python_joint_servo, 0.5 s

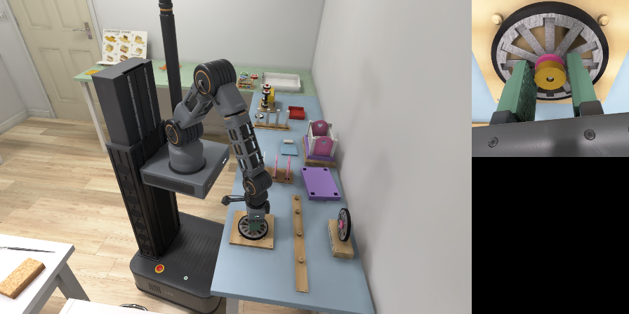R joints 26 30 122 1 28 -49, 400 -168 42, 0 0 -100, -38 93 0, 33. Torso joints 474. Base. Camera 522 -782 785, -24 77 -59, 95 32 2
arm.servo_j([0.461, 0.529, 2.122, 0.010, 0.491, -0.854])
arm.gripper.move(0.033)
torso.move(0.474)
base.move(0.000, 0.000, 0.000)

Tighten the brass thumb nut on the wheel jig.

arm.servo_j([0.459, 0.529, 2.123, 0.002, 0.488, -0.853])
arm.gripper.move(0.016)
